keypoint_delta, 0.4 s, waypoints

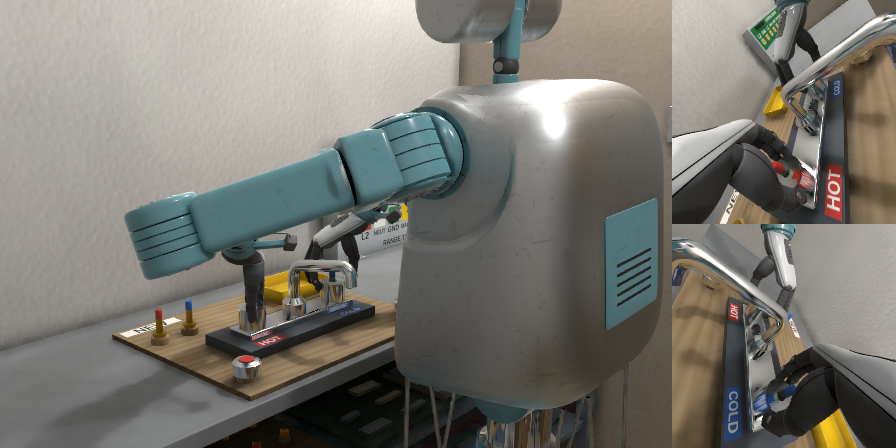R -5 466 1488, 0 100 0, -100 0 -8, 42, tips 15 17 125, 25 75 126, 7 75 126. L -143 466 1338, 0 100 0, 4 0 -100, 43, tips 15 -17 125, 24 -75 126, 6 -75 126. Base. Camera 546, 0 23 97, 100 0 0

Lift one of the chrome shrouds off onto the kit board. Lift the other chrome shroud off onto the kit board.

R502492500485500499515500501t501514497i498495498m500495498 L501492498498500516498500484t501485497i499504499m500505498 B500500500
